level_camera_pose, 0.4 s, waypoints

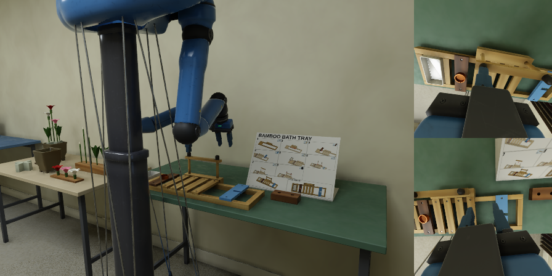R 82 261 1370, 15 94 31, 91 0 -42, 44. L -109 328 1548, 1 100 1, 86 0 -52, 0. Base. Camera 1306, 0 17 99, 100 2 0
R521565592515594531591500458044 L473582637501600501586500448000 B500500500

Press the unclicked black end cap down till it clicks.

R521565593515594531591500458044 L472581637500600500586500448000
